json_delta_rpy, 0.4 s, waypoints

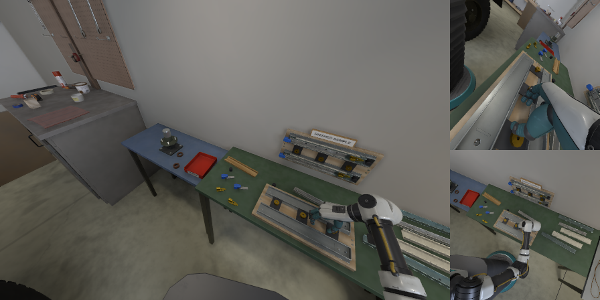R 440 -330 41, 0 0 -100, 35 94 0, 47, tips 23 16 125, 24 78 125, 6 78 125, -10 40 66, -22 39 59. Base. Camera 73 13 698, 75 16 -64, 20 -98 0

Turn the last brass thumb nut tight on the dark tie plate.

{"arm": {"position": {"x": 8.2, "y": -31.5, "z": -0.9}, "rotation": {"roll": -0.2, "pitch": -0.2, "yaw": 0.3}, "grip": 0.47, "thumb": {"thumb_x": -11.8, "thumb_y": 1.2, "thumb_z": -0.4}, "middle": {"middle_x": 0.0, "middle_y": 0.4, "middle_z": 0.2}, "ring": {"ring_x": 0.0, "ring_y": 0.1, "ring_z": -0.5}, "little": {"little_x": 0.2, "little_y": 0.0, "little_z": 0.1}}, "base": {"forward": 0.1, "left": 0.0, "turn_left": 0.0}}
